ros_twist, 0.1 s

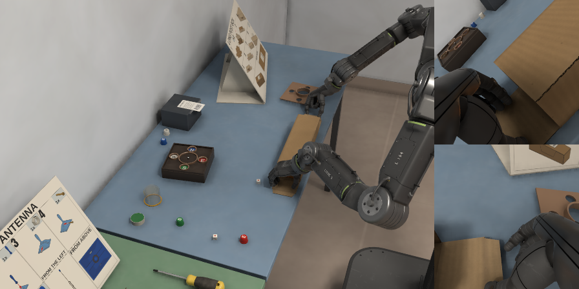R 451 -261 803, 1 48 -88, 86 -45 -24, 29, tips 13 11 105, 12 68 105, 5 36 62, -8 34 56, -18 33 50. L 442 147 794, 1 -8 -100, -99 16 -2, 43, tips 12 -11 104, 18 -67 105, 3 -67 105, -10 -69 102, -23 -70 92. Base. Camera 135 1431 1920, 31 -74 -60, -93 -37 -3

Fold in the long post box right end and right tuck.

right_twist: {linear: {x: 0.002, y: 0.030, z: 0.031}, angular: {x: -0.04, y: -0.26, z: 0.06}}
right_gripper: {position: 0.029}
right_thumb: {thumb_x: 0.000, thumb_y: 0.000, thumb_z: 0.000}
right_index: {index_x: 0.000, index_y: 0.000, index_z: 0.000}
right_middle: {middle_x: 0.000, middle_y: 0.000, middle_z: 0.000}
right_ring: {ring_x: 0.000, ring_y: 0.000, ring_z: 0.000}
right_little: {little_x: 0.000, little_y: 0.000, little_z: 0.000}
left_twist: {linear: {x: 0.000, y: 0.000, z: 0.000}, angular: {x: 0.00, y: 0.00, z: 0.00}}
left_gripper: {position: 0.051}
left_thumb: {thumb_x: 0.016, thumb_y: 0.001, thumb_z: 0.001}
left_index: {index_x: 0.000, index_y: 0.000, index_z: 0.000}
left_middle: {middle_x: -0.011, middle_y: -0.016, middle_z: 0.009}
left_ring: {ring_x: 0.000, ring_y: 0.000, ring_z: 0.000}
left_little: {little_x: 0.000, little_y: 0.000, little_z: 0.000}
cmd_vel: {linear: {x: 0.000, y: 0.000}, angular: {z: 0.00}}
